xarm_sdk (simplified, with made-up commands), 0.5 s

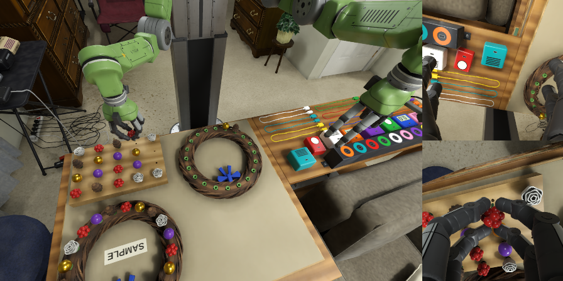R 381 -368 104, 0 0 -100, 22 98 0, 4, tips 19 -9 147, 18 11 147, -18 9 148, -18 -10 147. L 644 227 257, 0 1 -100, 19 -98 -1, 126, tips 18 74 147, 18 -74 147, -18 -74 147, -18 74 147. Base. Camera 833 -258 627, -54 22 -81, 30 95 6
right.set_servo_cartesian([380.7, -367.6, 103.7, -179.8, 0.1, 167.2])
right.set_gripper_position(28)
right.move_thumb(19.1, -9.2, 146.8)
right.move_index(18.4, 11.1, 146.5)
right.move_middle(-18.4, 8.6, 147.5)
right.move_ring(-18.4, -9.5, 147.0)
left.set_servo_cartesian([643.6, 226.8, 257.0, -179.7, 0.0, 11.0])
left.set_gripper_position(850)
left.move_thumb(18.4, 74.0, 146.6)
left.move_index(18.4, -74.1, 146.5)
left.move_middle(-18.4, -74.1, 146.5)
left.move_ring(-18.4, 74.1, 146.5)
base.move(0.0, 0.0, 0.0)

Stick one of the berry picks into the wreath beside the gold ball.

right.set_servo_cartesian([393.9, -283.6, 152.2, -179.9, -0.1, 167.2])
right.set_gripper_position(0)
right.move_thumb(18.2, -3.0, 144.2)
right.move_index(18.4, 2.9, 143.6)
right.move_middle(-18.4, -1.1, 143.7)
right.move_ring(-18.4, -1.0, 143.9)
left.set_servo_cartesian([643.4, 227.1, 256.9, -179.7, 0.0, 11.0])
